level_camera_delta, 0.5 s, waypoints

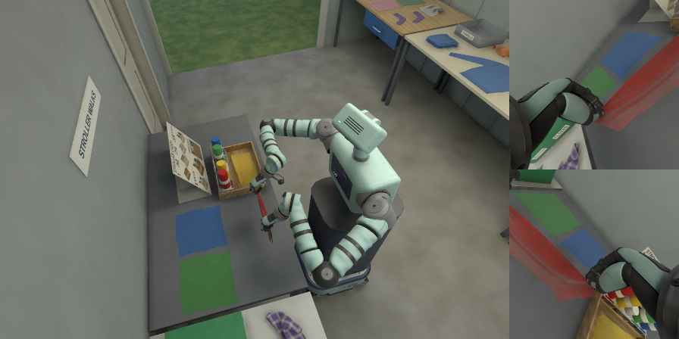R -59 1131 796, 0 100 0, -97 0 -24, 0, tips 13 40 101, 17 45 104, 4 45 104. L -13 1136 605, 0 100 0, 97 0 25, 0, tips 14 -35 103, 19 -47 105, 4 -45 104. Base. Camera 1356, -5 77 64, 100 7 0

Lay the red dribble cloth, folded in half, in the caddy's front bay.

R500500502500500500500t503510495i499489495m499498498 L500500501500500500500t500484493i498512495m500503499 B493347496
